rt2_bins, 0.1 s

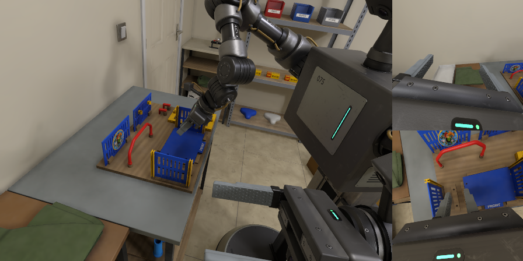R 513 -138 194, 52 -18 -84, -32 -95 0, 30. L 510 377 448, 97 -24 -7, -25 -90 -36, 110. Base. Camera 569 507 653, -13 -80 -58, -99 9 11

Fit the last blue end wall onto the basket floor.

0 131 143 124 128 127 128 185 128 128 128 128 128 128 0 128 128 128
